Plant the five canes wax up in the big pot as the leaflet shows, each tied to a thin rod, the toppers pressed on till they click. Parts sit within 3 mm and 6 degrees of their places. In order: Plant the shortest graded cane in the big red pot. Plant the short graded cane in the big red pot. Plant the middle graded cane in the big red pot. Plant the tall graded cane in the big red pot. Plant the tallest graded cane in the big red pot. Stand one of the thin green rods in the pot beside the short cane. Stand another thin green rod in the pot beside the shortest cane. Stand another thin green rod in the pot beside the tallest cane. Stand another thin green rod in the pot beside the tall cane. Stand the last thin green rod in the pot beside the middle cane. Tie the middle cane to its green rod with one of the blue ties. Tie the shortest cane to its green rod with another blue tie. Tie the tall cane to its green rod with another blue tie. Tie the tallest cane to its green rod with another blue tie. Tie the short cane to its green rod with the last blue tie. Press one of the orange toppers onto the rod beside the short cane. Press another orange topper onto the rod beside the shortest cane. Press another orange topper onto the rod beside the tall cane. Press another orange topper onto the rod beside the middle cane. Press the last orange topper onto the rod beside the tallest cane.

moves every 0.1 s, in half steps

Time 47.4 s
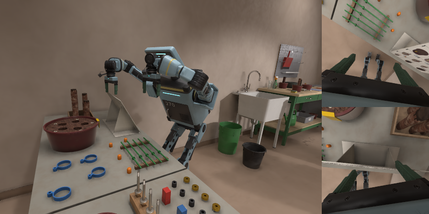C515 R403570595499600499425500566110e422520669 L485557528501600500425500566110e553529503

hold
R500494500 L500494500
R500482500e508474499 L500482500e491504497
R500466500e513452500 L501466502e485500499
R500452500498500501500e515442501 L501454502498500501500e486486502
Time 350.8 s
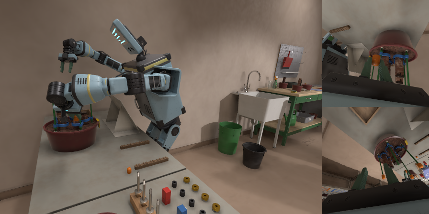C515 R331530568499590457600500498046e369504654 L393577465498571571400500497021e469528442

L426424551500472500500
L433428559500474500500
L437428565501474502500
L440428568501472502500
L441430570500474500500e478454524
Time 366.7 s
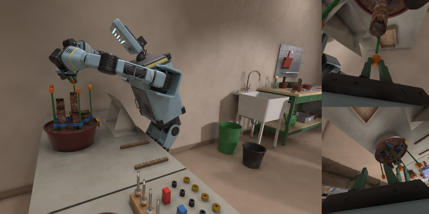C515 R331530568499590457600500498046e369504654 L357545543502571571400500502021e431511484

L502516499
L500516500
L500514500
L500516500498500501500
hold
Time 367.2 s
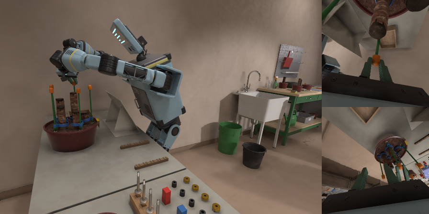C515 R331530568499590457600500498046e369504654 L358546543501570571400499502021e431512483

hold
L498494501
L504476501
L530470509e524464477
L562480516e542462447
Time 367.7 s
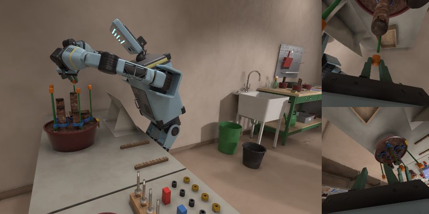C515 R330530568499590457600500498046e369504654 L358544543502571570400500502021e433509482

L563492513e538476450
L545498509502500499500e525488467
L518500505
L505502503
hold
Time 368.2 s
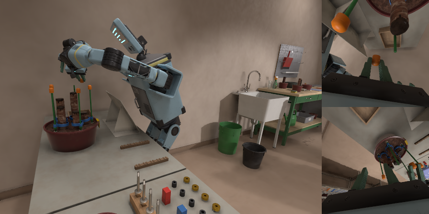C515 R331530568499590457600500498046e369504654 L370542546501571571400500502021e439505474

hold
Re497510497 L486502494
L470504491
L456508489
L450500487
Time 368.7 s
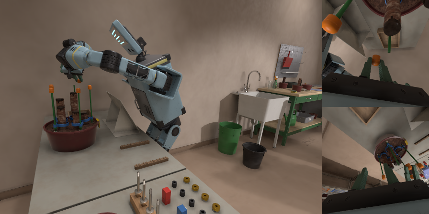C515 R331530568499590457600500498046e369505654 L364542544501571571400500502021e436508477

L458508488
L472508492
L486508496
L496514499
L499516498
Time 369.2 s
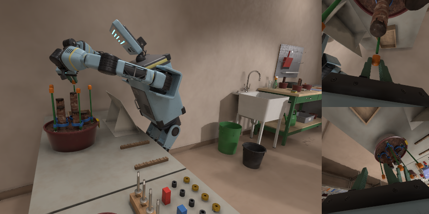C515 R331530568499590457600500498046e369505654 L358544542501571571400500502021e431512483

L499516498
L500514500
L500512500
L500508500
hold
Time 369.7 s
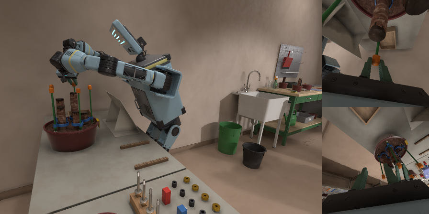C515 R331530568499590457600500498046e369505654 L358548542501571571400500502021e431514482

hold
hold
L500506500
L500514500
L500518500
L500518500
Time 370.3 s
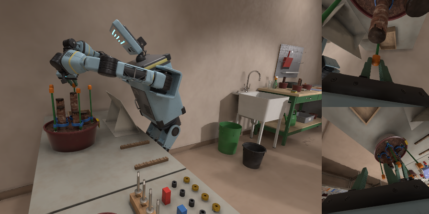C515 R331530568499590457600500498046e369505654 L358550542501570571400500502021e431514482

hold
L498516501
L497508509494500500500
L496500520491500499500
L498500520
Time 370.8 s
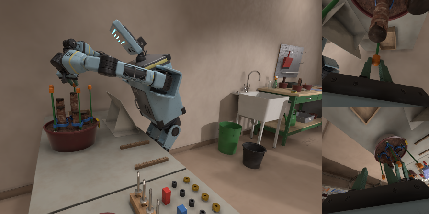C515 R331530568499590457600500498046e369505654 L358550544502572570400500502021e431514483

L499502509
L501508502
L500514500
L501516496502500499500
L501516491
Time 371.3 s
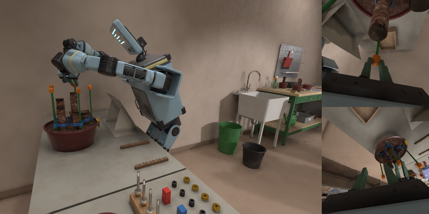C515 R331530568499590457600500498046e369505654 L358550545501572570400500502021e431514483

hold
L501516496
hold
hold
L500516500497500499525
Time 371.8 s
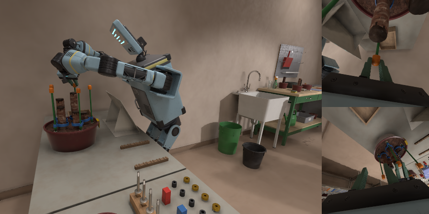C515 R331530568499590457600500498046e369505654 L358550544501571570400500502021e431514482

hold
hold
hold
L500496500
L501482496
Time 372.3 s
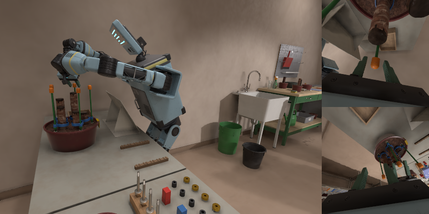C515 R331530568499590457600500498046e369505654 L358552544501572570400500502046e431515482

L503464489
L511442475e515464493
L526432464
L550442454
L568462449
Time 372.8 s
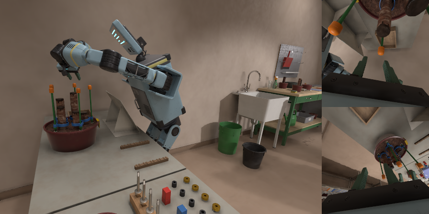C515 R331530568499590457600500498046e369505654 L362539538501572570400500501046e437506476

L571474452
L564478458
L547484470
L529490480
L513496489
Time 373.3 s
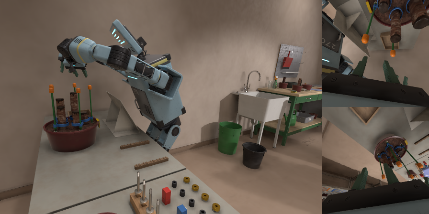C515 R331530568499590457600500498046e369505654 L378532526501572570400500501046e450503462

L505498496
hold
hold
L517494494e516492491
L540484487e535484478
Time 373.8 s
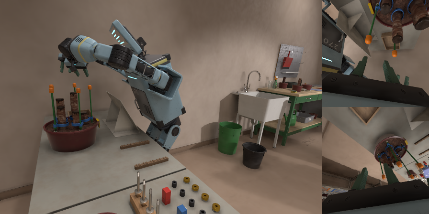C515 R331530568499590457600500498046e369505654 L381531525501572570400500501046e451502461

L565472479e557484463
L584464475e572480458
L593462470
L593464470
L588464474
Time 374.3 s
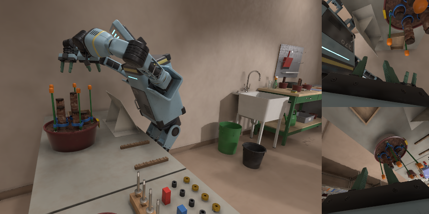C515 R331530568499590457600500498046e369505654 L401523519501572570400500501046e470498450

L579468477
L560476483
L538484488e533496491
L517492494e516492499
hold
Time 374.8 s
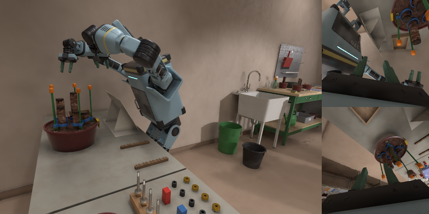C515 R331530568499590457600500498046e369505654 L415517514501572570400500501046e483497446

hold
hold
hold
hold
hold
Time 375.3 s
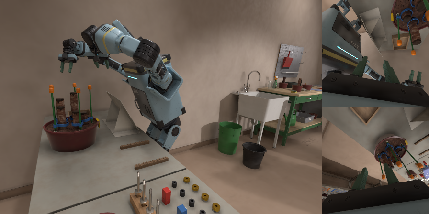C515 R331530568499590457600500498046e369505654 L415517514501572570400500502046e483497446

hold
hold
hold
hold
hold
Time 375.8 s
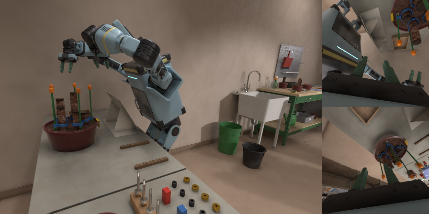C515 R331530568499590457600500498046e369505654 L415517514501572570400500502046e482497446

done
